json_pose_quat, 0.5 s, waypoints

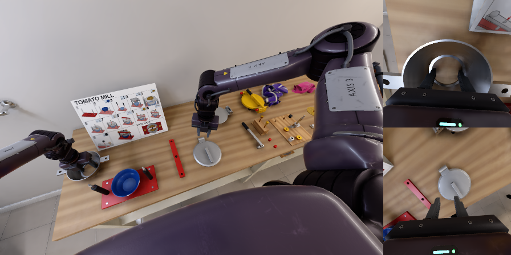R 453 -202 178, 0 0 -100, -49 -87 0, 34. L 551 401 19, 0 0 -100, 0 -100 0, 54. Base. Head -20 53. Camera 127 -24 726, 56 -20 -80, -34 -94 0
{"right": {"position": [0.453, -0.202, 0.178], "rotation": [0.000, 0.967, -0.256, 0.001], "gripper": 0.034}, "left": {"position": [0.551, 0.401, 0.019], "rotation": [0.000, -1.000, -0.002, 0.000], "gripper": 0.054}, "base": [0.000, 0.000, 0.000], "head": [-0.342, 0.929]}

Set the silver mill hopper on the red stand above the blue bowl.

{"right": {"position": [0.454, -0.202, 0.177], "rotation": [0.001, 0.968, -0.251, 0.002]}, "left": {"position": [0.553, 0.401, 0.019], "rotation": [-0.002, -1.000, -0.002, 0.003], "gripper": 0.074}}
